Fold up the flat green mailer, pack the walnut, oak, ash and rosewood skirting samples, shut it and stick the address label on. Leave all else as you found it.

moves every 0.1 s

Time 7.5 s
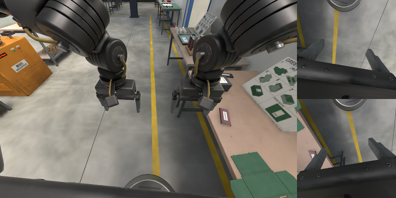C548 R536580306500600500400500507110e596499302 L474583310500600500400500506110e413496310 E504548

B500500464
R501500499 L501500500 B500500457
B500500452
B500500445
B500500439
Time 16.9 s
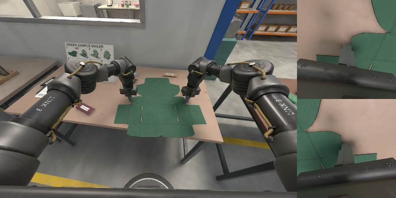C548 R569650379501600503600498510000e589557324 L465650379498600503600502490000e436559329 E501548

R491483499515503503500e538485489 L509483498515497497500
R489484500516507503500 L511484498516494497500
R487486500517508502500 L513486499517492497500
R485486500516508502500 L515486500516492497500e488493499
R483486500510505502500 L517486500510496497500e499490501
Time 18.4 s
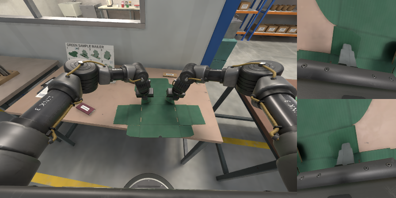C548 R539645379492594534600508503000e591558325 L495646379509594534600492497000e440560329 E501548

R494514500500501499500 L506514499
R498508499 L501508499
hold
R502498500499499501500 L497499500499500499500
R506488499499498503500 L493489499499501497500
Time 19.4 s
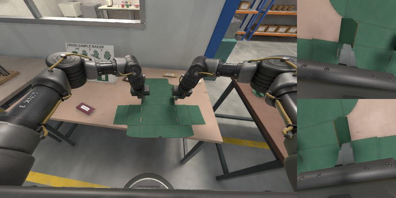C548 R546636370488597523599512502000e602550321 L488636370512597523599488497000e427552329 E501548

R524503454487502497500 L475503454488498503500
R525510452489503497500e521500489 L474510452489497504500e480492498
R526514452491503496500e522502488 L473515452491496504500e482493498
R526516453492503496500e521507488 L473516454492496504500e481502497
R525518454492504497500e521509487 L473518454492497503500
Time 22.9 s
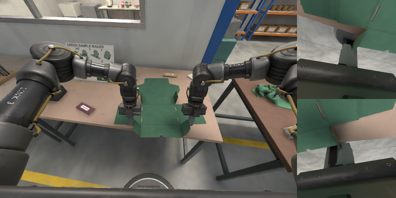C548 R558637323502594466600499504000e602541321 L475637323498594466600501497000e424545329 E501548

R465504501500505507500 L535505502500494494500
R465510500500505507500 L536511500500495493500
R467516500500503505500 L533516499500497494500
R474521500 L526521500
R480524500500500500500 L519524501500500500500
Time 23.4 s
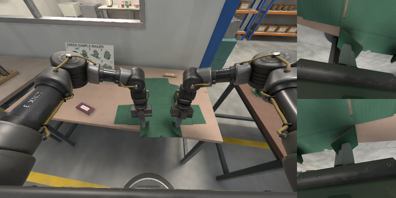C548 R539643323492594466600508497000e595549324 L493644323509593466600491504000e433554330 E501548

R488520500500500499500 L512520500500501502500
R494515500500499499500 L507515499
R498509500 L502509499
R499506500501500500500
R502499500500501502500 L497499500500500499500
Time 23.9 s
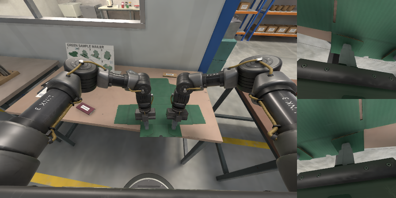C548 R536649324493594466600506498000e590553326 L497649324507594466600493503000e439558330 E501548

R507489500500501503500 L494490499500499498500
R512476504502500504500 L491479495501499497500e477485500
R513467508505499504500 L490472488502499497500e475481501
R510470512508494505500 L492477480503499499500e481486500
R506478516510487505540 L494486475504500500500e487491500
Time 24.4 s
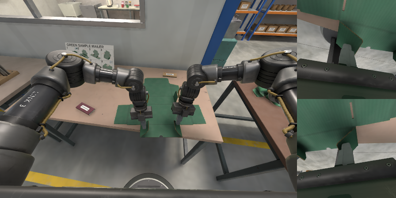C548 R541639326488595471599513499000e600545321 L493640320512594469599489504000e428551329 E501548

R501489518511479506540 L495497471503501500500
R496496519511472506540 L495505470503500500500
R492500517512469506540 L492512474502499499500
R490502516512467507540 L489516481501500498500
R489504516512466507540 L487518492500500497500
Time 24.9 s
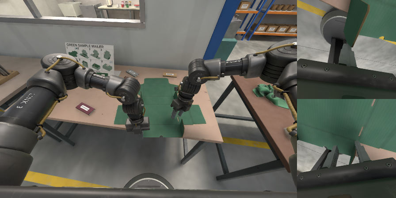C548 R539635336486598486583520553052e599540321 L489643304513596474599488504000e423555329 E501548

R489507517511466506538 L488516500500499497500
R489512518511466505500 L492510503
R489516518511465503500
R489518518511465502500
R489519517510466502500e483504506
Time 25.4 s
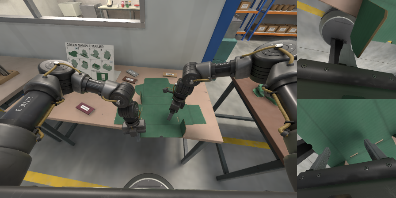C548 R533642345484599496532509594090e592542324 L486647304515595474599485504000e418559328 E501548

R490517515509472502500
R492512511507479501500
R496507506504488500500
hold
hold
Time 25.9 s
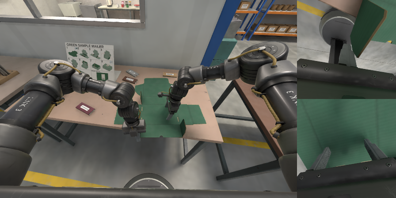C548 R529647350483599500499500600090e587544325 L486647304515595474599485504000e418559328 E501548

hold
hold
R502505501
R504511502500499500500
R503512501 L503500502
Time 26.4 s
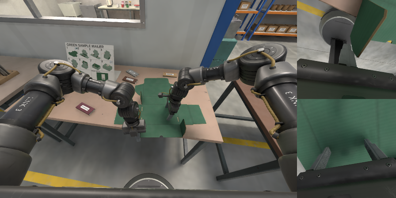C548 R530649351483599500499500600090e587546326 L486647304515595475599485504000e418559328 E501548

R501509500 L504499505500499500500
R500508500 L503493508
R500511500 L500487509
R500512500 L499485510501500500500
L500485511
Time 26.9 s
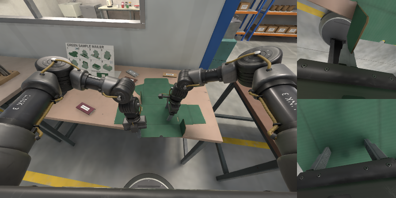C548 R530651352483599500499500600090e586547327 L487643309516596476599485505000e418555329 E501548

L500484513502500501500
L500482516504500502500
L500480520504501502500
L500481526505501502500
L500485532506500502500
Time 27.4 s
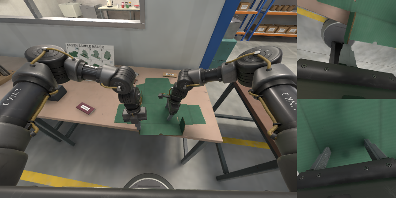C548 R530651352483599500499500600089e586547327 L486634316513597480599487503000e419546329 E501548

R500512499500500501500 L500490535506500502500e508481499
L499496538506500503500
L499502539507500503500
L499509537506500502500
L498514532505500502500
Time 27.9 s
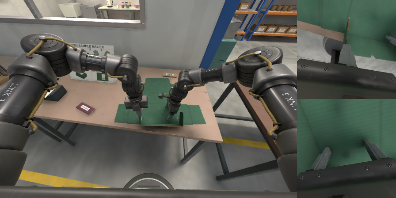C548 R530651352482598500499500600089e586547327 L486629335509599492600491502000e424539329 E501548

L498517524504500502500
L499518516503501502500
L499517509
L500513504
L499512501
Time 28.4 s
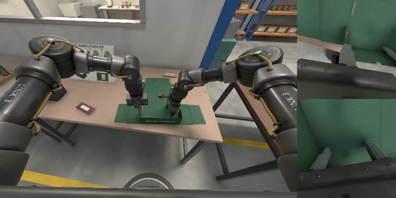C548 R530651352483598500499500600089e587547327 L486632342507600497600493501000e427541329 E501548

L500511499
L500504498500500500500
L501496497501501500500
L502488501503507500500
L502483507504515499500
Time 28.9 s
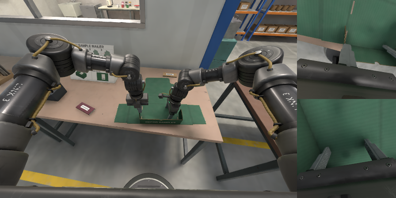C548 R530651352483598500499500600089e587547326 L486629341507600500600493496000e427538329 E501548

L502486513504522499500
L501490518505528499500
L500494522505532499500
L500496525505534499540e501489498
L500499527505535499540e503490498
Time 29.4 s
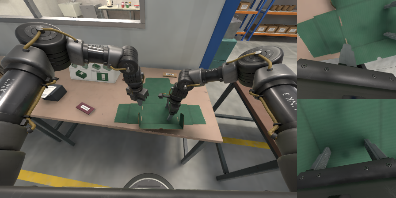C548 R530651352483598500499500600089e587547326 L487624349510599504587494452000e427532328 E501548

L500501530505535499540
L500504533505535500540
L500508536505535500540
L499512540505536501540
L499515541505535501540
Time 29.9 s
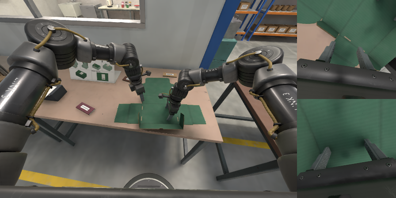C548 R530651352483598500499500600089e587547326 L486626368513599505534500406065e433532328 E501548

L500515537504529501540
L500513529503521501531e519516502
L500508516502512501500e510511501
L500504506e502506501
Le499501500
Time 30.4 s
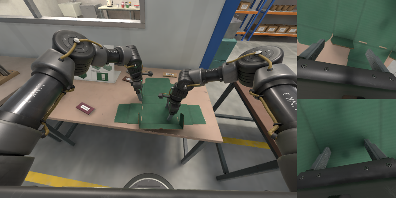C548 R530651351483598500499500600089e587547326 L486631380514599505501505400110e442538329 E501548

hold
hold
hold
hold
L500503502
L500504503
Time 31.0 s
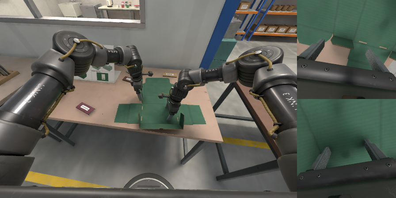C548 R530651352483598500499500600089e587547326 L486631380514599506501505400110e442538329 E501548

hold
hold
hold
L501509502
L501518502499501499500
L501528502497502499500
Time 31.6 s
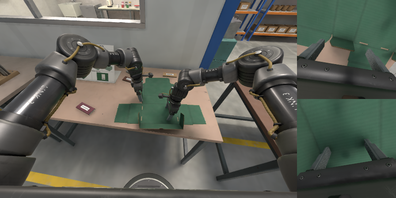C548 R530651352483598500499500600089e587547327 L486635380514599505500505400110e443541329 E501548

L502533503497502499500e510532501
L502532502497502499500
L501526501
L500507499499501500500
L500490496
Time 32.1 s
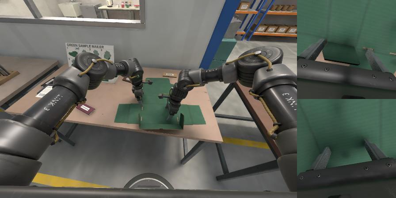C548 R530651351483598500499500600089e587547326 L487648380515599500498501400110e447553329 E501548

L499483496
L499484496
L500483493497500500500
L500480490494500500500
L499479484491500500500
